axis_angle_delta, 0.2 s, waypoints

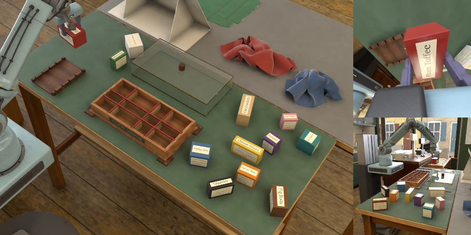R 551 193 143, 0 0 -100, 99 -15 1, 55. Base. Camera -273 -897 1219, 53 37 -76, 60 -80 3

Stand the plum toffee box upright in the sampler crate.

position: -0.7 -5.3 0.1; rotation: 0.04 -0.02 1.00 1.0; gripper: 4.5
